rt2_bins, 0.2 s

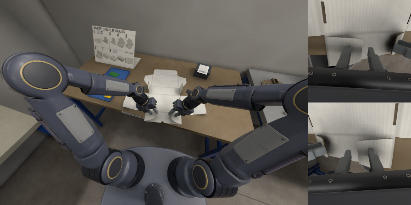R 371 -81 42, 0 44 -90, 0 -90 -44, 36. L 371 43 41, 0 -44 -90, 0 -90 44, 35. Base. Head 6 54. Camera 45 7 613, 58 6 -81, 10 -99 0

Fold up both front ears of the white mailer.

0 128 130 123 131 129 128 172 128 127 123 125 127 128 175 128 128 128 128 128
